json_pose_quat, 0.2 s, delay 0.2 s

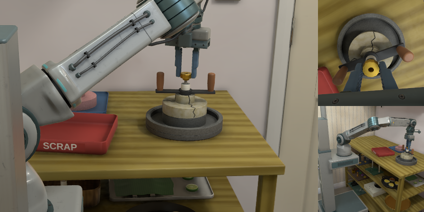R 557 -391 154, 0 0 -100, -35 -94 0, 30. Base. Camera -789 -176 519, 94 -10 -32, -10 -99 2
{"arm": {"position": [0.557, -0.391, 0.154], "rotation": [0.002, -0.984, 0.177, -0.001], "gripper": 0.030}, "base": [0.000, 0.000, 0.000]}

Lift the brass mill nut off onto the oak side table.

{"arm": {"position": [0.549, -0.384, 0.191], "rotation": [0.002, -0.980, 0.197, -0.001], "gripper": 0.000}, "base": [0.000, 0.000, -0.001]}
